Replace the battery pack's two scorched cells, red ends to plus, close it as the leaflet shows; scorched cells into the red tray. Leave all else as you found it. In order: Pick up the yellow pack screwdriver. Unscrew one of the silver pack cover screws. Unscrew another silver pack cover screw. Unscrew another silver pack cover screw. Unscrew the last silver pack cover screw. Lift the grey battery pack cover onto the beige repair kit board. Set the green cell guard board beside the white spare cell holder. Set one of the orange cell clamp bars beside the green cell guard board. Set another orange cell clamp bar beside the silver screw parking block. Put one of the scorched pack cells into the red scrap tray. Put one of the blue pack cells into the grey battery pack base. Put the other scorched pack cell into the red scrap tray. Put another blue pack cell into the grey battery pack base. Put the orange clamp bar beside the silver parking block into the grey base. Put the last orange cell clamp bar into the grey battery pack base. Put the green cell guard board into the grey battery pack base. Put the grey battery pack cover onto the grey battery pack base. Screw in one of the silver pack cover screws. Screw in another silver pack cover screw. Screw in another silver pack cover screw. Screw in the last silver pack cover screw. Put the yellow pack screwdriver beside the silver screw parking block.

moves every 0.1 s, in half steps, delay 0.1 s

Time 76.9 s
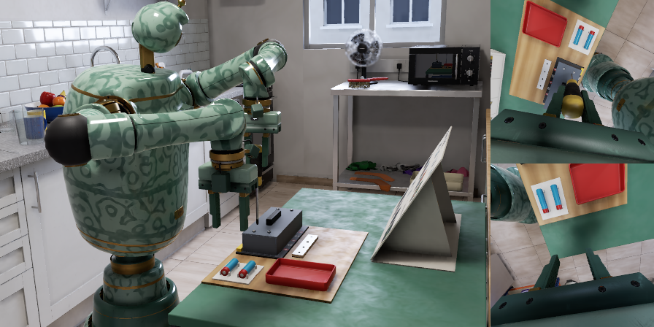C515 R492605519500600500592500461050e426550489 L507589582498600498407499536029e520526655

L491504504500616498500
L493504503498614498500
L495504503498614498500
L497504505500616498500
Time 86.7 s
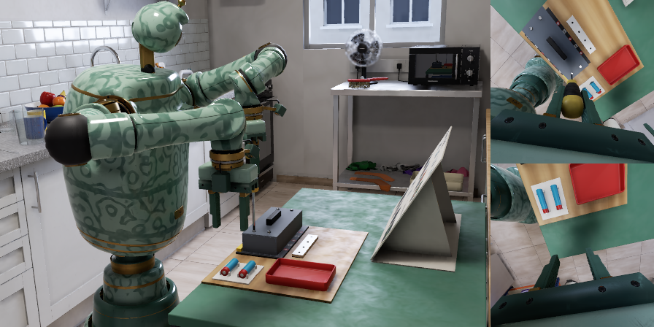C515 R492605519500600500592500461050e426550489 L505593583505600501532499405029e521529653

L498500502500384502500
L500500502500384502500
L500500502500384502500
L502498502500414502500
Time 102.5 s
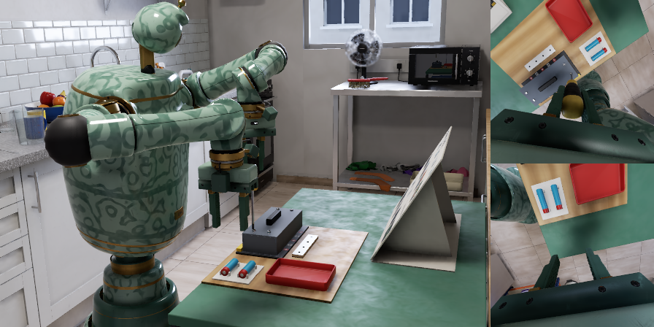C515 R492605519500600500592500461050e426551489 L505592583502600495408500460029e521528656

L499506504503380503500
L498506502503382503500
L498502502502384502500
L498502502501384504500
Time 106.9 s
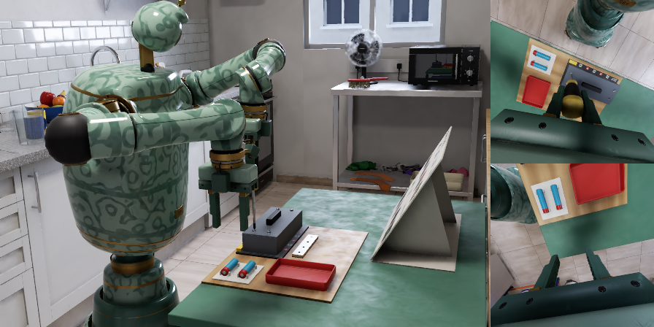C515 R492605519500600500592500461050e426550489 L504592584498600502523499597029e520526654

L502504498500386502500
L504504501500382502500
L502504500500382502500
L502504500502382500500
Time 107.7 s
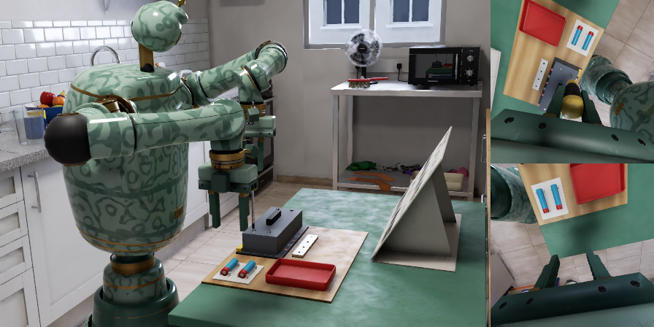C515 R492605519500600500592500461050e426550489 L505592583500600495401500512029e522528657

L500506502503382503500
L500506502503382503500
L500506502503382503500
L499506504502382502500
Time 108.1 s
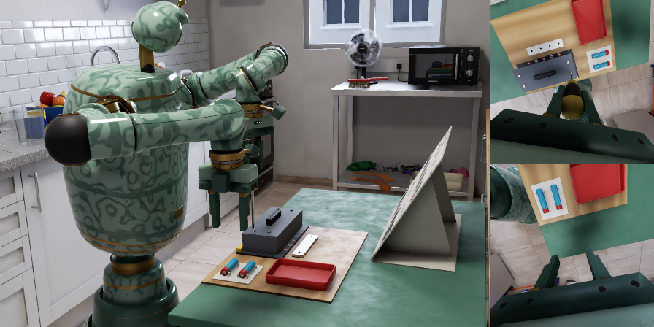C515 R492605519500600500592500461050e426550489 L505592583504600496429500430029e522529656

L499506504502382502500
L500506502503382503500
L500506502503382503500
L499506504502382502500
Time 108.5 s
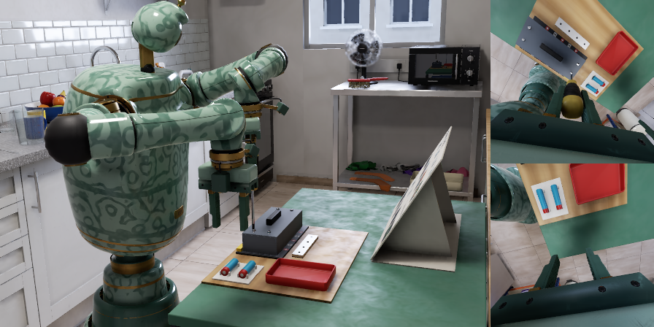C515 R492605519500600500592500461050e426550489 L505592583506600499510498400029e522530654

L499506504502382502500
L500506502501382504500
L499506504502382502500
L499506504502394502500e507522497
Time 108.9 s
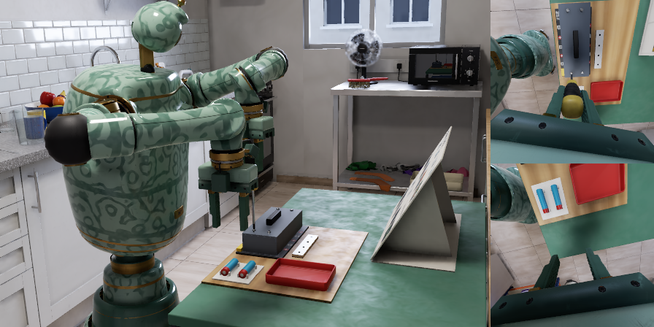C515 R492605519500600500592500461050e426550489 L505592583504600502583498445029e522532653

L501506504502436502500
hold
L500506502502496500500
hold
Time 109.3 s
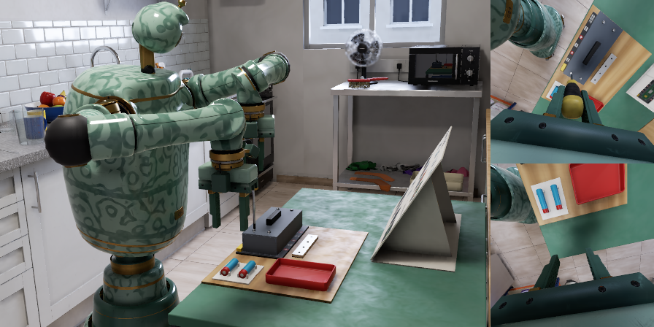C515 R492605519500600500592500461050e426551489 L505592584502600503600498491029e523535653

hold
L500494502
L500484502502506500500
L504478501502546500500
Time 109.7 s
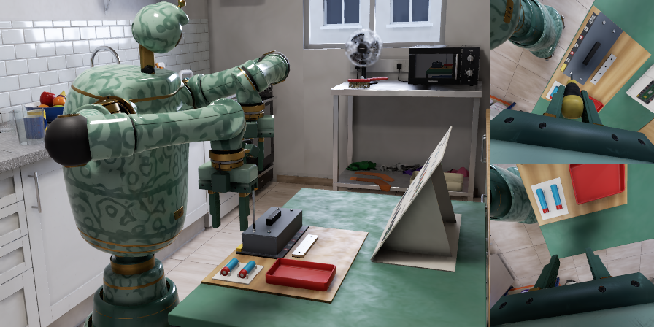C515 R492605519500600500592500461050e426551489 L505592584502600503600498492029e523534653

L505478503502588500500
L508484510500604500500
L510488519498608500500
L514492530498610500500
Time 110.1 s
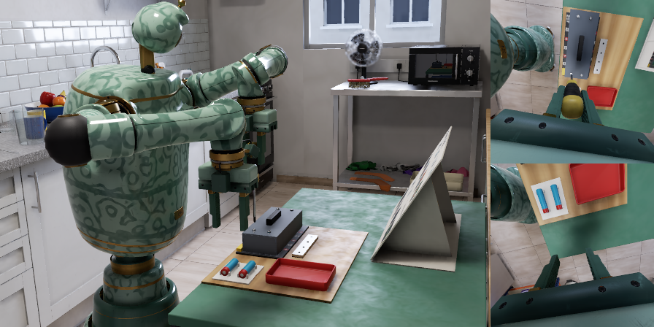C515 R492605519500600500592500461050e426551489 L506588585503600504581500442029e521530654

L515494536498608500500
L516498538500608500500
L516498538500608498500
L514498538498608500500
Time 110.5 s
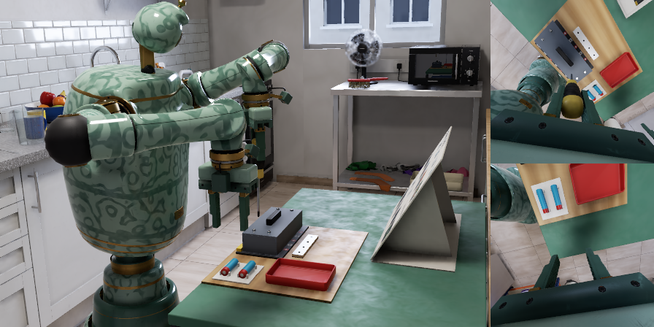C515 R492605519500600500592500461050e426551489 L510587592504600501511500401029e523527663

L514498538498610500500
L516498538498608500500
L514498538498608500500
L514498540498608500500
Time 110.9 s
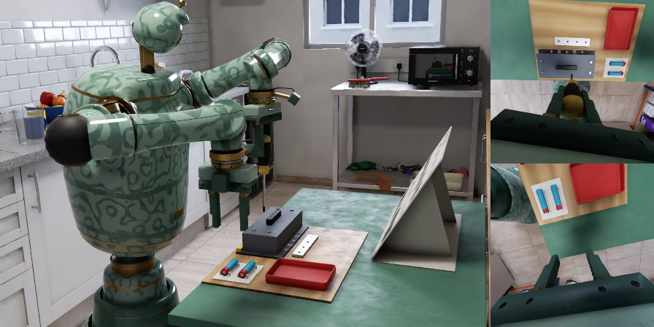C515 R492605519500600500592500461050e426551489 L513587600503600498434500424029e525526673

L514498540498608500500
L514498540500610498500
L514498540500610498500
L514498540498608500500
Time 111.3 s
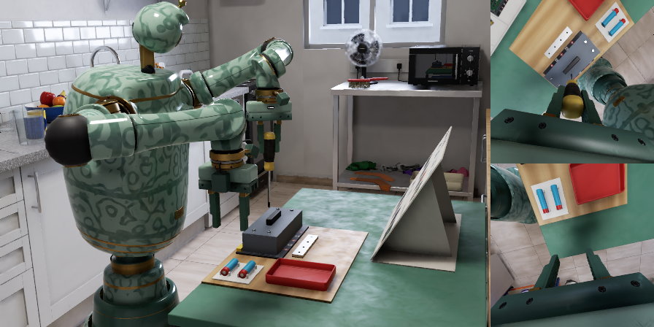C515 R492605519500600500592500461050e426551489 L517587609500600497400500498029e526526683

L514498540498608500500
L515500542500608500500
L514500540500608500500
L514502538498610498500e492492529
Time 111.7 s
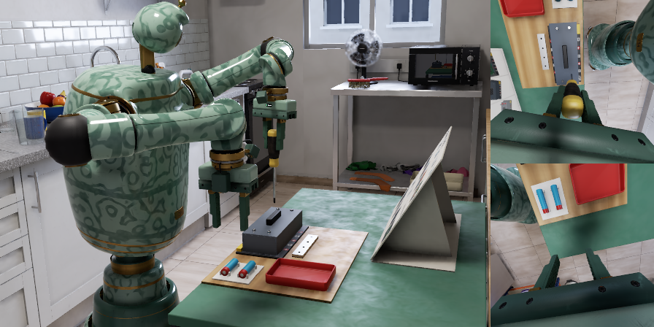C515 R492605519500600500592500461050e426551489 L520587618496600499431498572029e525526691

L513506536498610498500e492492527
L507514524500608500500e497498512
L503520513500608500500e502504500
L503520507498610498500e501502494
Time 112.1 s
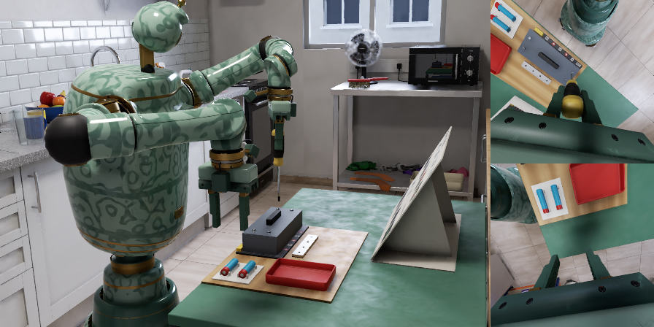C515 R492605519500600500592500461050e426550489 L523588625496600502506498600029e524525697

L501514504498602498500e499496496
L499504504500562500500
L500500502500522500500
hold
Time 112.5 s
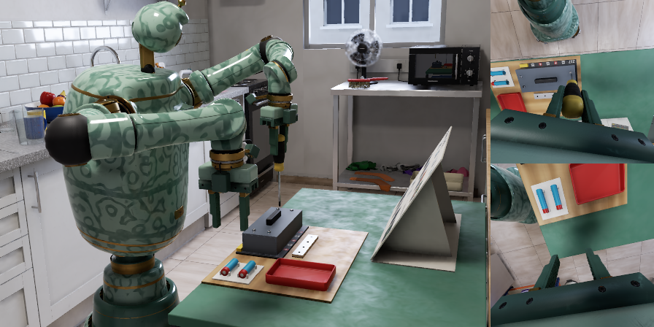C515 R492605519500600500592500461050e426550489 L523592626497600505568499573029e524525696

hold
L498500500
L494506499
L492512500500492500500
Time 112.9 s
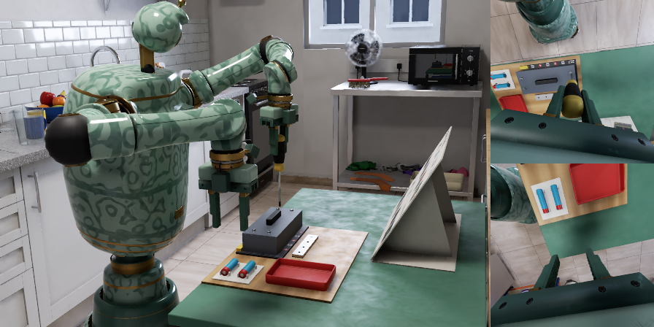C515 R492605519500600500592500461050e426550489 L523592626497600504569499572029e524525696

L494510501500456500500
L496508499502416500500
L498506500502396502500
L498504500500392502500
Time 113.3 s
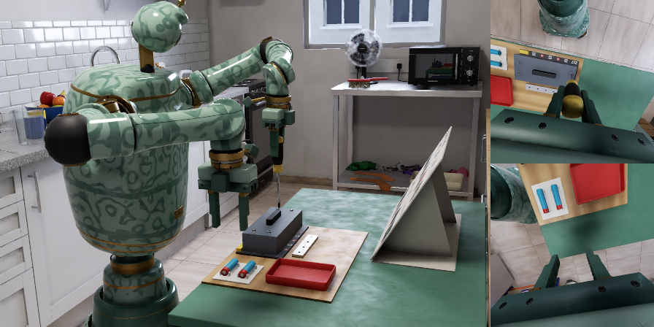C515 R492605519500600500592500461050e426550489 L522593626497600504533498594029e524526696

L498504500500392502500
L500502500500394502500
L500502498500394500500
L500502498500392500500
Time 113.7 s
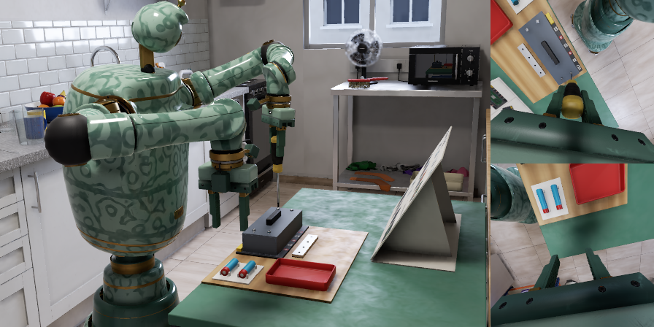C515 R492605519500600500592500461050e426550489 L522593625497600500455498589029e525529698

L502502500500392500500
L502502500500392500500
L502502500502392500500
L502504500502392498500
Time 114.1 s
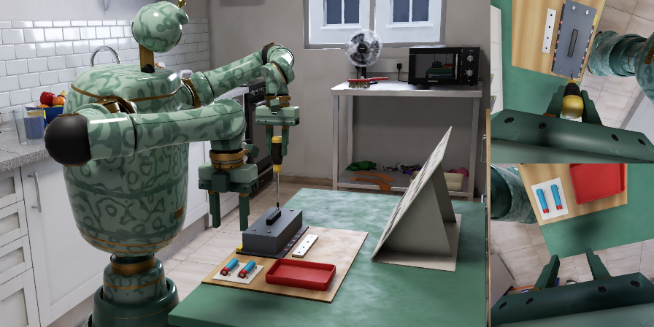C515 R492605519500600500592500461050e426550489 L523593625499600498404499528029e526531699

L502502502502394498500
L502502502500394498500
L502502502500392500500
L502502502502394500500
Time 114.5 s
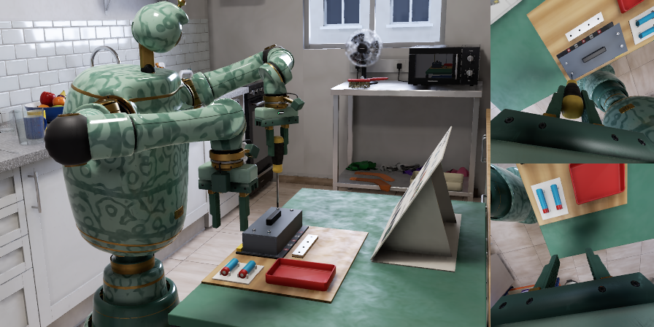C515 R492605519500600500592500461050e426550489 L523593625502600498413501450029e526532699

L502504502502394500500
L500502502502394500500
L499502504502392500500
L499504504500392500500
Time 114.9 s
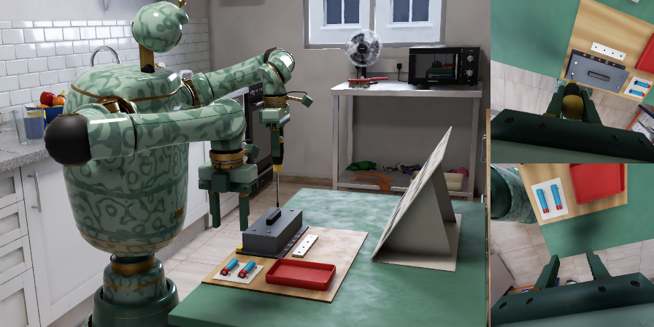C515 R492605519500600500592500461050e426550489 L523593625504600501476502403029e527534698

L499504504500394500500
L498502502502394500500
L498502502502394500500
L498504502500394500500
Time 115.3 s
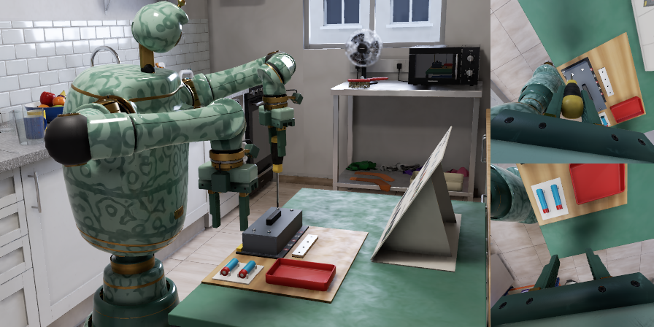C515 R492605519500600500592500461050e426550489 L523593626504600504554501416029e528537697

L500504502500394500500
L500502502500394500500
L500502502500394500500
L500502502500400500500
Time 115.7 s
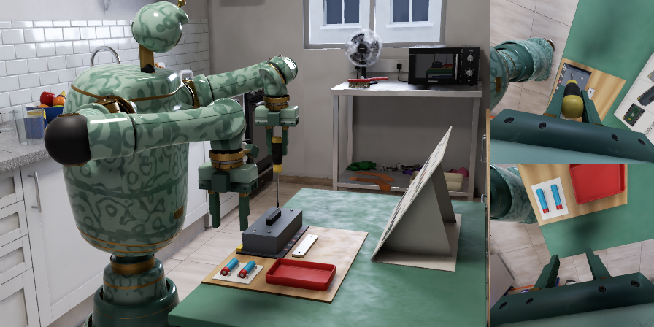C515 R492605519500600500592500461050e426550489 L523592626501600506598500480029e529540696

L500502500500438498500
L500502500500478498500
hold
hold
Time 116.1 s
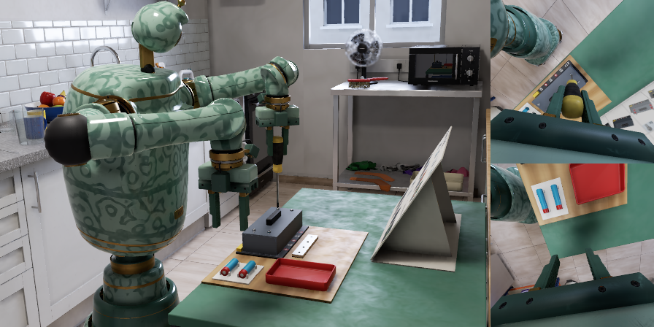C515 R492605519500600500592500461050e426550489 L522592626499600506598500518029e530543696

L502496502
L500492500500508500500
L500492500500550500500
L500496500500592500500
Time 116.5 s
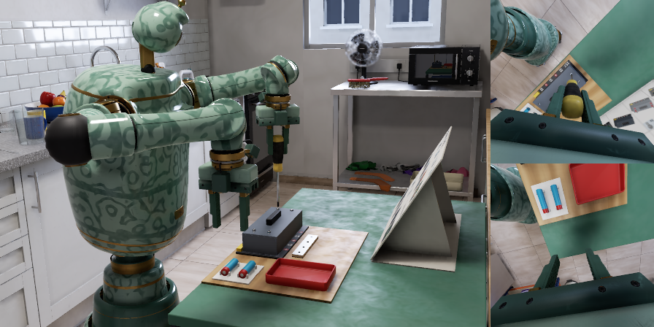C515 R492605519500600500592500461050e426550489 L523592626500600506599500511029e530543696

L500498500498610500500
L500498500498612500500
L502498500498614500500
L500498498500614500500
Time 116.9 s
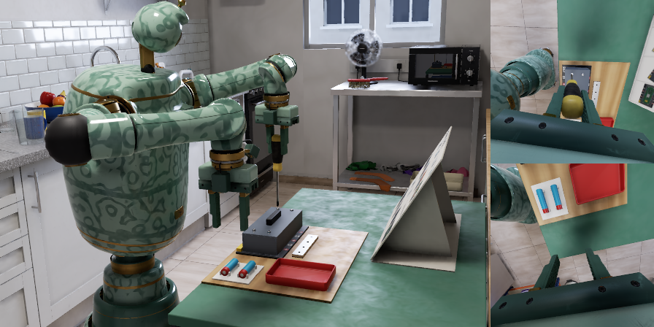C515 R492605519500600500592500461050e426550489 L523592626503600505575501434029e529539696

L500498498500614500500
L498498498498614500500
L500498498498612500500
L498498500498614500500
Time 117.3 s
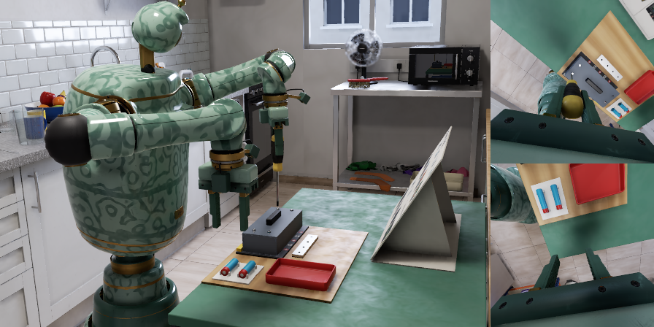C515 R492605519500600500592500461050e426550489 L523592625504600502498502400029e528535697

L498498498498614500500
L498498498498614500500
L498498500498614500500
L496498499500612500500
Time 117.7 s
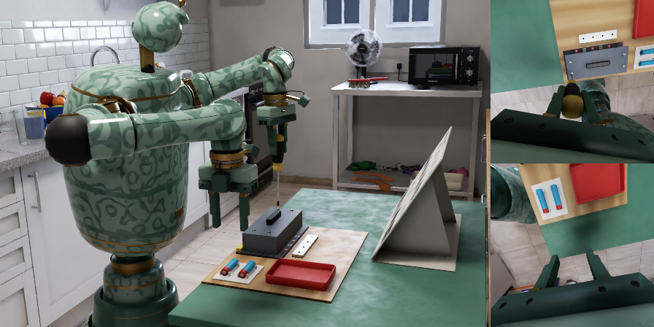C515 R492605519500600500592500461050e426550489 L523591625503600498422501437029e527533699

L496498499500612500500e494482501
L498498500498614500500
L498498502498614500500
L498498502498614500500
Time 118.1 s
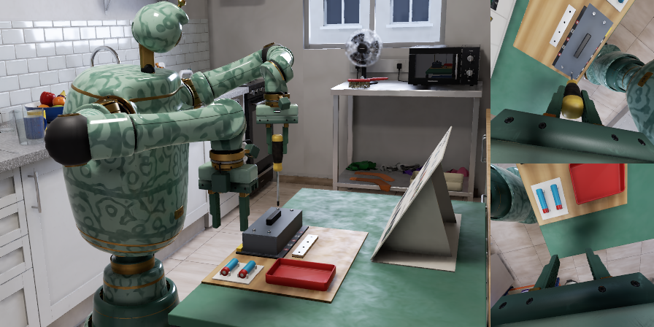C515 R492605519500600500592500461050e426550489 L523591625500600497402500519029e525531699

L498498502500614500500
L498498502500614500500
L498500502498614500500
L498500502498614500500
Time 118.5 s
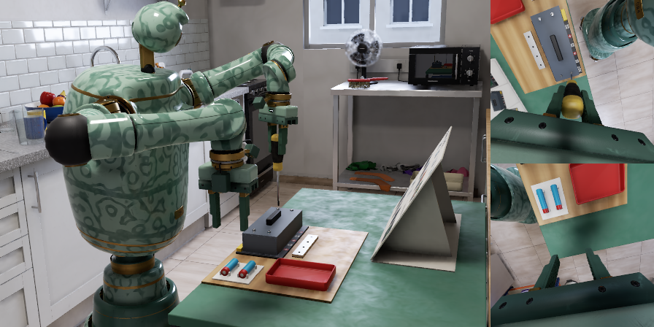C515 R492605519500600500592500461050e426550489 L522591625497600499451499587029e525529699

L498498502500614500500
L500498502500614498500
L500498502498614498500
L500498502500606500500
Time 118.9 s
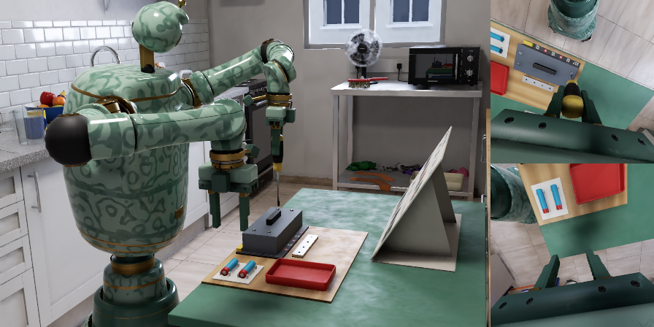C515 R492605519500600500592500461050e426550489 L522591626497600503535498594029e525527697

L500498502500566500500e495486495
hold
L498498502500504500500
hold
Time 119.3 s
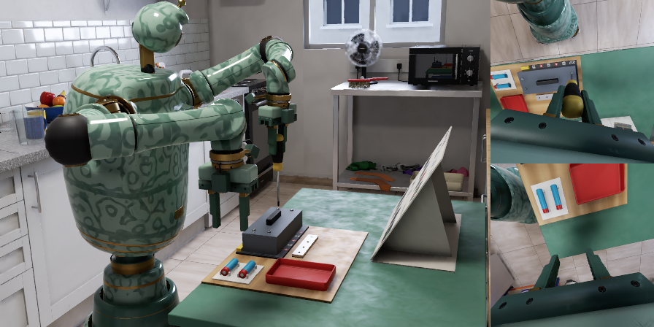C515 R492605519500600500592500461050e426550489 L522591626497600504569499572029e524525696

hold
L500502500
L498510500
L498516502500492500500
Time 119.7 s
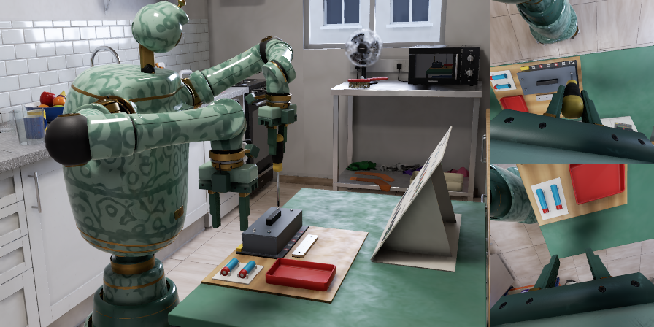C515 R492605519500600500592500461050e426550489 L522592626497600505569499572029e524525696

L498512502500456500500
L500508500502416500500
L500506500502396500500
L500504500502394500500
